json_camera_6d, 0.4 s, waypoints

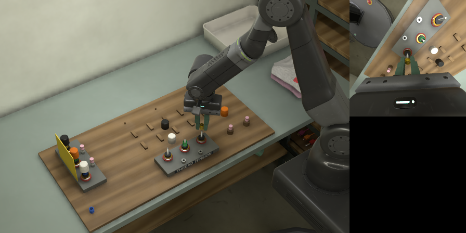R 85 28 1685, 1 71 70, -98 -12 13, 14. Base. Camera 2091, 0 -71 -70
{"arm": {"position": [0.085, 0.028, 1.685], "rotation": [-0.173, 0.694, -0.699, -0.985, -0.118, 0.127], "gripper": 0.014}, "base": [0.000, 0.000, 0.000]}

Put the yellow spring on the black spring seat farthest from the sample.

{"arm": {"position": [0.086, 0.031, 1.686], "rotation": [-0.176, 0.691, -0.701, -0.984, -0.120, 0.129], "gripper": 0.012}, "base": [0.000, 0.000, 0.000]}
